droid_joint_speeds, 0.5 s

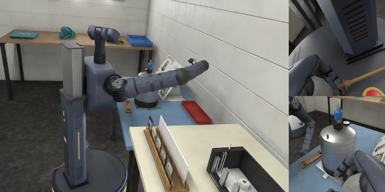R joints 114 34 -117 62 -18 98 130, 506 -178 952, -58 2 -82, 4 100 0, 16, tips 15 25 124, 16 68 126, 6 44 74, -10 40 66, -21 39 60. L joints -2 44 -97 81 70 3 -57, -22 160 305, -20 -3 -98, -12 99 0, 0, tips 15 -35 124, 16 -57 125, 7 -45 63, -10 -42 56, -22 -42 51. Torso joints 499. Base. Camera -511 -1206 1502, 55 72 -42, 82 -56 10

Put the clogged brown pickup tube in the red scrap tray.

[0.00, 0.00, 0.00, 0.00, 0.00, 0.00, 0.00, 0.84, 0.000, 0.000, 0.000, 0.000, 0.000, 0.000, 0.000, 0.000, 0.000, 0.000, 0.000, 0.000, 0.000, 0.000, 0.000, -1.20, -0.02, 1.52, 0.43, -0.73, -0.32, -0.40, 1.00, 0.000, 0.000, 0.000, 0.000, 0.000, 0.000, 0.000, 0.000, 0.000, 0.000, 0.000, 0.000, 0.000, 0.000, 0.000, 0.000, 0.000, 0.000, 0.000]
